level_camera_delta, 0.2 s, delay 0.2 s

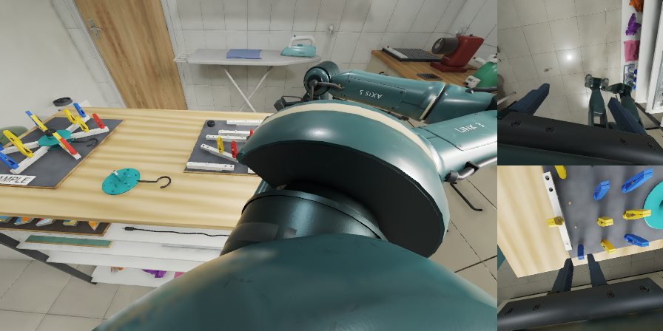R 162 365 438, -1 100 1, 7 -1 100, 27. L -375 292 -258, 0 100 0, 43 0 90, 110. Base. Head -65 45. Camera 458, 0 70 71, 100 0 0

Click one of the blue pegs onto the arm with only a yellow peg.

R500520501 L500500500 B500500500
